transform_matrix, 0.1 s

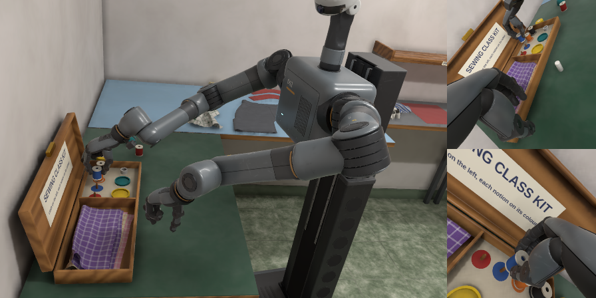R 719 -156 893, 10 -2 -99, 98 -17 10, 21, tips 17 27 124, 25 64 125, 6 64 124, -14 42 56. L 553 184 937, 1 1 -100, -65 76 0, 40, tips 17 -19 124, 26 -75 125, 6 -75 125, -13 -40 67. Camera 715 984 1625, -31 -82 -48, -95 29 12
right matrix: 0.173 0.980 0.101 0.719 0.985 -0.172 -0.024 -0.156 -0.006 0.103 -0.995 0.893; gripper: 0.021; thumb: 0.017 0.027 0.124; index: 0.025 0.064 0.125; middle: 0.006 0.064 0.124; ring: -0.014 0.042 0.056
left matrix: -0.761 -0.648 0.007 0.553 -0.648 0.761 0.006 0.184 -0.010 0.000 -1.000 0.937; gripper: 0.040; thumb: 0.017 -0.019 0.124; index: 0.026 -0.075 0.125; middle: 0.006 -0.075 0.125; ring: -0.013 -0.040 0.067

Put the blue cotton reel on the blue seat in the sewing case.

right matrix: 0.181 0.978 0.100 0.721 0.983 -0.180 -0.024 -0.156 -0.006 0.102 -0.995 0.892; gripper: 0.006; thumb: 0.018 0.040 0.120; index: 0.024 0.057 0.123; middle: 0.006 0.058 0.122; ring: -0.013 0.042 0.057
left matrix: -0.761 -0.648 0.007 0.553 -0.648 0.762 0.006 0.184 -0.010 0.000 -1.000 0.937; thumb: 0.017 -0.018 0.124; ring: -0.013 -0.041 0.067
